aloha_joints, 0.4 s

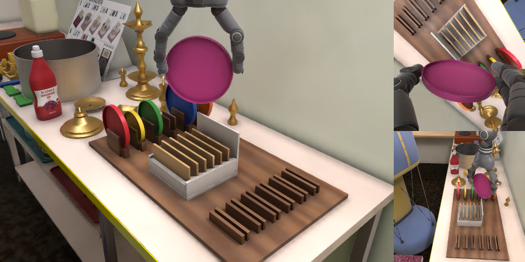R joints 119 13 -112 102 -70 24 13, 718 65 236, 0 0 -100, -96 27 0, 133, tips 0 -80 177, 15 71 180, -15 79 178. Torso joints 558. Camera 580 -655 471, 16 87 -47, 98 -18 0
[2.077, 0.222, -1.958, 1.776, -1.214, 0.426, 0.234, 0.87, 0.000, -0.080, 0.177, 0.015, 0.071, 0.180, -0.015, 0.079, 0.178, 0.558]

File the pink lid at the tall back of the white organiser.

[2.067, 0.244, -1.954, 1.771, -1.237, 0.421, 0.519, 0.78, 0.000, -0.073, 0.179, 0.015, 0.072, 0.180, -0.015, 0.070, 0.181, 0.557]
